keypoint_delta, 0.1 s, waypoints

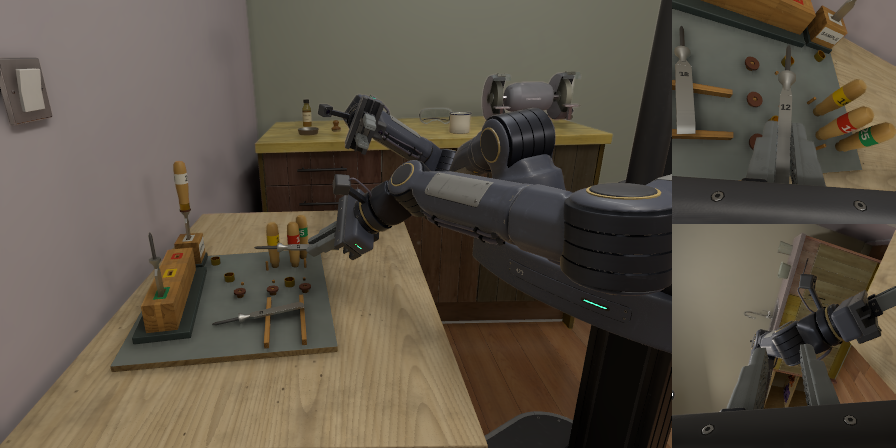R 55 145 876, 0 6 -100, -36 93 6, 27. L -47 322 757, -74 56 36, 9 -46 89, 10. Base. Camera 436, -1 35 94, 100 3 0

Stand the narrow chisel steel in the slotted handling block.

R500500500498501500498501501 L518480486517474540512479554 B500500500
